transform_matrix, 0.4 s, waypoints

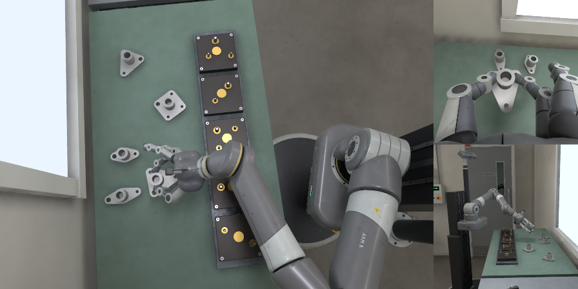R 604 132 138, 75 23 -62, 29 -96 0, 31, tips 0 -28 175, 30 95 177, 0 26 178, -30 96 176. Camera 424 201 1095, 3 -20 -98, -98 -17 1
matrix: 0.590 0.292 0.753 0.604 0.179 -0.956 0.231 0.132 0.788 -0.001 -0.616 0.138; gripper: 0.031; thumb: 0.000 -0.028 0.175; index: 0.030 0.095 0.177; middle: 0.000 0.026 0.178; ring: -0.030 0.096 0.176

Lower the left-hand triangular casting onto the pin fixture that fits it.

matrix: 0.605 -0.150 0.782 0.558 -0.090 -0.989 -0.120 0.137 0.791 0.002 -0.612 0.144; gripper: 0.016; thumb: 0.000 -0.008 0.168; index: 0.030 0.095 0.176; middle: 0.000 -0.005 0.164; ring: -0.030 0.095 0.176
